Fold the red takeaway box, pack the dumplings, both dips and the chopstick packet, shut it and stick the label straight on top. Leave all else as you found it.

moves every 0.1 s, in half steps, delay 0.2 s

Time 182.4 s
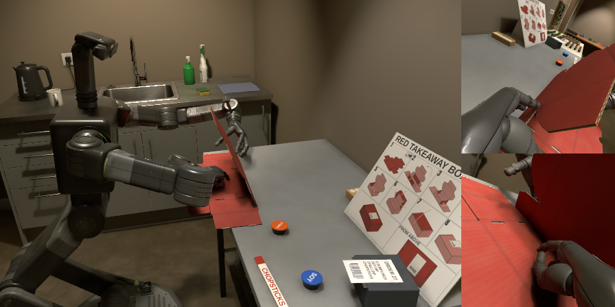C524 R483667562526595519578468553000t532578594i529609622m505540564r490538559l478537554e473610465 L494644606449562440420493560096t515512623i521406627m504394625r487393622l472395602e424626661

L478516494527512470500i500492497
L480516495528512472500i500492497
L481516494529512475500i500492497
Ri499491502 L483518492527514476500i500493497
L484518494526516478500
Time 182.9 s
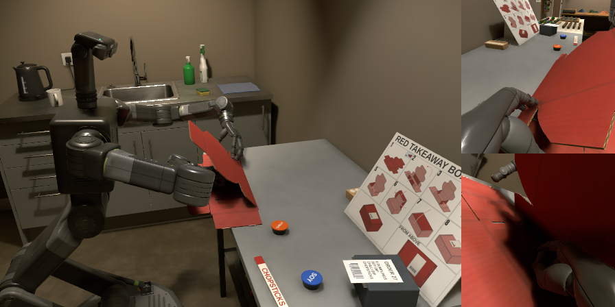C524 R483667562526595519578468553000t532578594i528610622m505540564r490538559l478537554e473610465 L489650606466586463425498566096t515512623i521397625m504394625r487393622l472395602e418625666

Ri500492502 L487518494523514480500i500496498
Ri500492503 L488516492515510489500i501497499
Ri500491503
Li502500500
Ri500491503 L494514495m501503501
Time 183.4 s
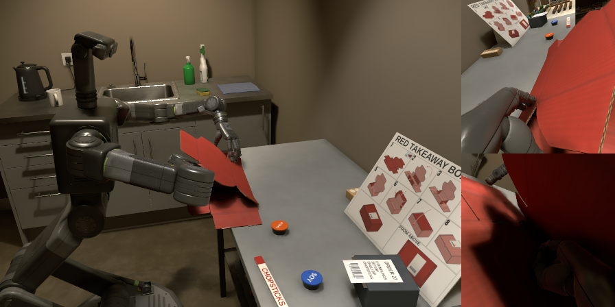C524 R483667562526595519578468553000t532578594i528610621m505540564r490538559l478537554e473610466 L488651606479595478430501572096t515512623i519390622m503391625r487393622l472395602e415624668

Li503503501m501504501
Li503504501
Ri499492503 L494512495505504507500i503504502m501505502
Li503505502
Li503505502
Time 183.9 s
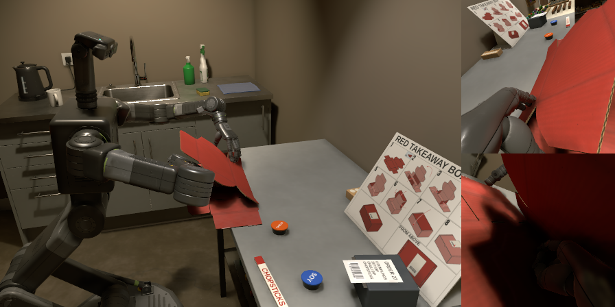C524 R483667562526595519578468553000t532578594i529610621m505540564r490538559l478537554e473610465 L488652606479595478430501572096t515512623i520391623m504392625r487393622l472395602e415624668

Lm501505501
Li503506502
Li503507503
L493512496503502508500
L493510496499502510500i503508503m500506501
L497504497491498519500i503509503
L503496500481492526500
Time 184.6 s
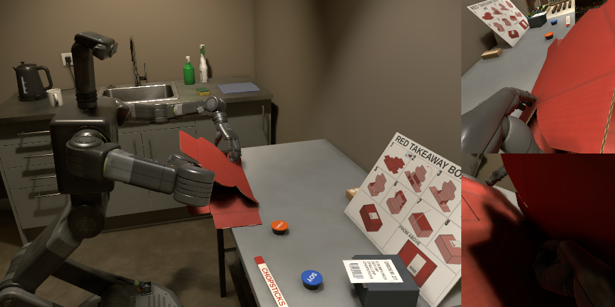C524 R483667562526595519578468553000t532578594i529610621m505540564r490538559l478537554e473610465 L488651606479595478430501571096t515512623i521391623m505393625r487393622l472395602e415624668

L509490502477488531500i502509503m500506502
L511484502475488531500
L516482503472490531500m500502501
L519480503472490531500i500503501
L521482503473490530500i499501500m500497499e525500482
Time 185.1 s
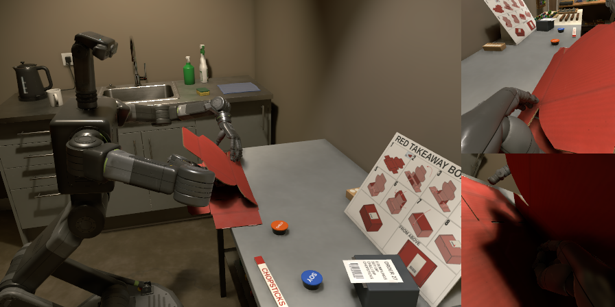C524 R483667562526595519578468553000t532578594i529610621m505540564r490538559l478537554e473610465 L490649606463584460424498565096t515512623i523399626m504398627r487393622l472395602e419626665

L520480502473490530500i499500500m500496499e525498482
L521480503473490530500i499499499
L523480502475490531500i499498499
L524484503475490531500i500498499
L524488506475490531500i499500500
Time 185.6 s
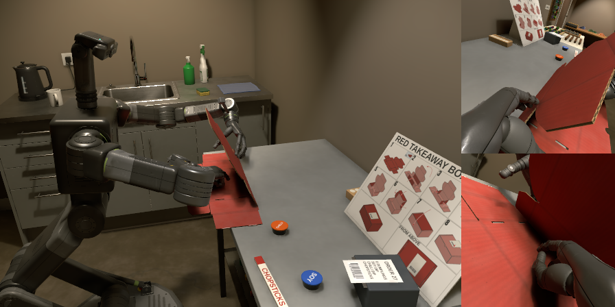C524 R483667562526595519578468553000t532578594i529610621m505540564r490538559l478537554e473610465 L495643606448558437420491559096t515512623i521397625m504394626r487393622l472395602e425626660

L524492509475488531500i500501500
L523498513476486529500i500502501
L522506523476486529500i500503501
L519514536476486529500i500504501
L514516547477484528500i500501500
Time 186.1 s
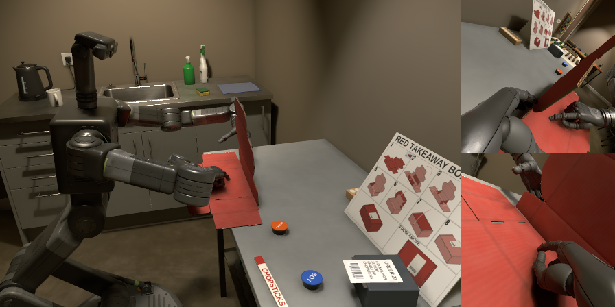C524 R483667562526595519578468553000t532578594i529610621m505540564r490538559l478537554e473610465 L501641608444528422417482553096t515512623i521397625m504394626r487393622l472395602e431627653

L507516555479480527500i500497499
L499514561481474524500i500495499
L493510567485470519500
L485504579491472513500
L481498586496476504500e458496540
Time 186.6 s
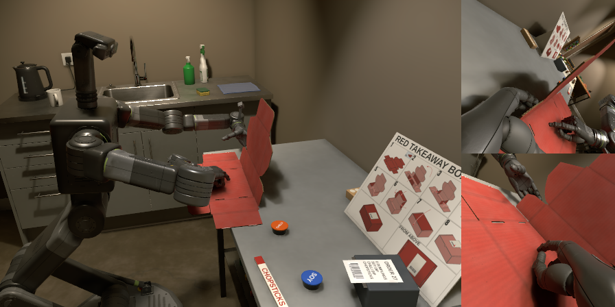C524 R483667562526595519578468553000t532578594i529610621m505540564r490538559l478537554e473610465 L503644622456502410413472541096t515512623i521394624m504394626r487393622l472395602e429630654

L486496563499486501500e476490527
L493496529
Ri499492503 L499498499500500500500
hold
hold
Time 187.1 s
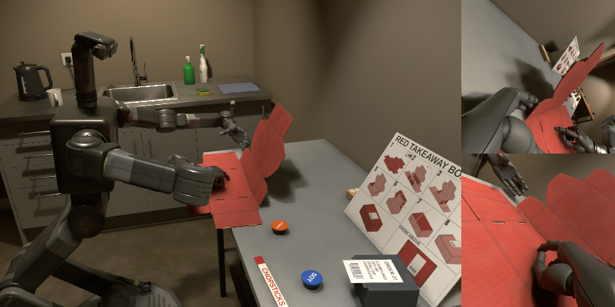C524 R483667562526595519578468553000t532578594i529610621m505540564r490538559l478537554e473610465 L501644634467499406410471532096t515512623i521394624m504394626r487393622l472395602e423630660

hold
L500498500
R497510497 L500498500501500499500
R494492497495504506500 L500496500512502492500
R493470499495508506500 L500494500523502483500
R501454496492504509500i499492502e507454507 L500492500530504479500
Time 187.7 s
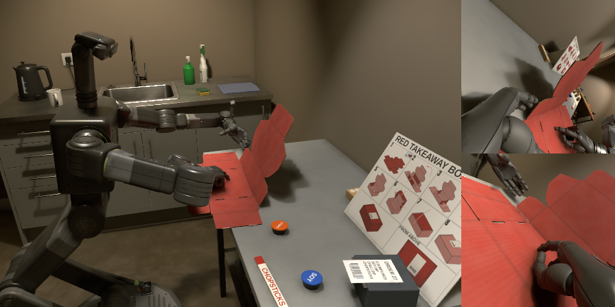C524 R483667562526595519578468553000t532578594i529610621m505540564r490538559l478537554e473609466 L501644634467500406410471532096t515512623i521394624m504394626r487393622l472395602e423630660

R512448490489494512500i500498500 L496492499533504479500
R525450482487484518500i501506498 L496490499534504477500
R531452477485478522500i501507498 L497492497534504477500
R537452474484474523500i501506498 L499492499531504477500
R537454474485474522500 L499494499531504477500
